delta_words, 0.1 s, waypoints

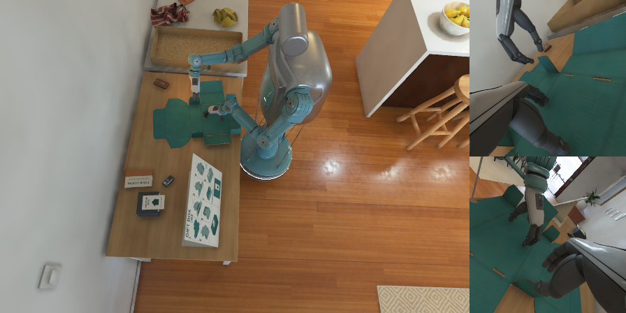R -152 1439 1045, -9 100 -1, 2 -1 -100, 30, tips 15 24 125, 21 70 126, 4 69 125. L -35 1514 943, 0 100 0, 96 0 -27, 86, tips 15 4 125, 21 -98 126, 4 -97 125. Base. Camera 1544, 6 91 41, 100 -6 0

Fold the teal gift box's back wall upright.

R left 3 down 23 away 6 tipaway 0 close 1t500502500i500498500m500499500 L down 11 away 8 open 1t500501500i500500500m500500500 B500501500
